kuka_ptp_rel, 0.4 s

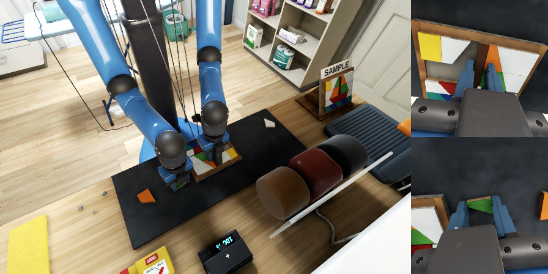R joints -8 18 83 0 -101 1, 540 -149 810, -1 0 -100, 12 -99 0, 39. L joints -27 21 81 0 -102 27, 509 -1 823, -1 0 -100, 0 -100 0, 20. Torso joints 678. Base. Camera 836 -210 1449, -53 29 -80, 48 88 0

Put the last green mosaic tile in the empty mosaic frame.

R: PTP_REL {A1 -1.57, A2 0.74, A3 4.36, A4 0.02, A5 -5.03, A6 8.46}
R: GRIP(33.1)
L: PTP_REL {A1 2.33, A2 -1.46, A3 6.30, A4 0.02, A5 -4.78, A6 -4.34}
L: GRIP(53.5)
